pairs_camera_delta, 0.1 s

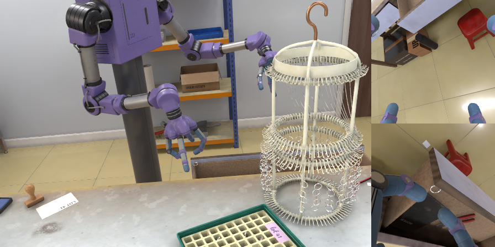R 22 134 1376, 35 89 29, 93 -30 -20, 31, tips 0 -26 161, 144 0 160, 0 24 161, -143 0 160. L 472 -203 1648, 29 86 -41, -95 22 -20, 195, tips 0 110 179, 110 0 179, 0 -110 179, -110 0 179. Camera 1458, -11 -90 -42

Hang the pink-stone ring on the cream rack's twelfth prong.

R: position x=+6 y=-4 z=-4 rotation rx=+3.6 ry=-5.3 rz=+6.8 grip=-4 thumb thumb_x=+0 thumb_y=+3 thumb_z=+1 index index_x=+3 index_y=+0 index_z=-2 middle middle_x=+0 middle_y=-1 middle_z=+2 ring ring_x=-3 ring_y=+0 ring_z=-3 | L: position x=+0 y=+0 z=+0 rotation rx=+0.0 ry=+0.0 rz=+0.1
